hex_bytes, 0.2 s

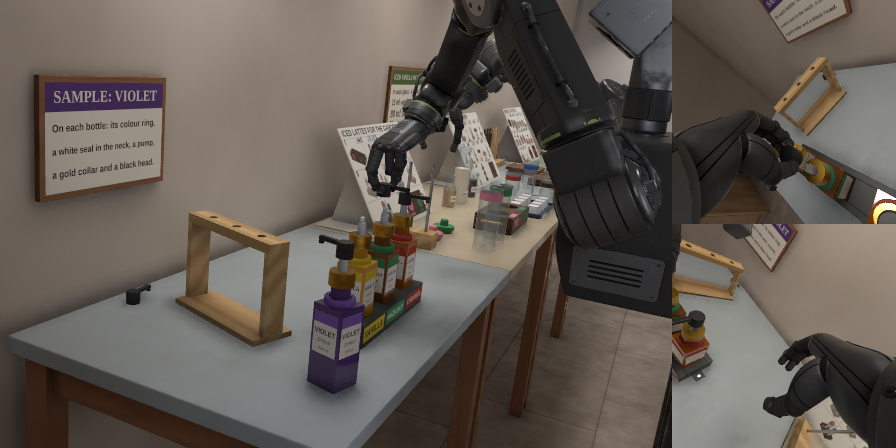R 223 158 1383, 0 100 0, -98 0 19, 46, tips 12 10 104, 20 69 105, 5 69 105, -9 33 55, -18 33 50. L 104 207 1144, -1 100 -1, 82 1 58, 16, tips 13 -25 104, 21 -54 105, 5 -53 105, -8 -35 47, -18 -36 43. Base. Camera 1249, 2 24 97, 100 -9 0

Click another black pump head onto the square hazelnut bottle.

8038058018008008006CA800800800800800800800800800800800800800800800803807866800800800FCC8008008007F380B7FF8008008008067EC7E9800800800800800800
